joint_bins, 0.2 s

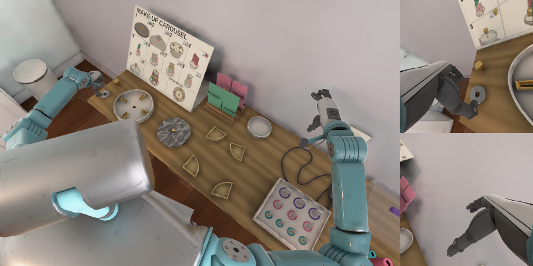R joints 44 61 -21 104 59 -48 12, 601 -354 300, 48 13 -87, 84 22 50, 96, tips 15 -12 123, 21 106 124, 4 106 125. L joints 27 55 -16 78 37 -57 34, 526 550 46, 0 0 -100, -87 -49 0, 36, tips 16 -12 117, 15 -81 116, 6 -44 73. Torso joints 318. Base. Camera 66 -178 923, 44 19 -88, 41 -91 1

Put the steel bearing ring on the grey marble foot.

128 128 128 128 128 128 128 255 128 128 128 128 128 128 128 128 128 129 122 124 119 124 136 125 106 128 128 128 128 128 128 128 128 128 128 128 128 128
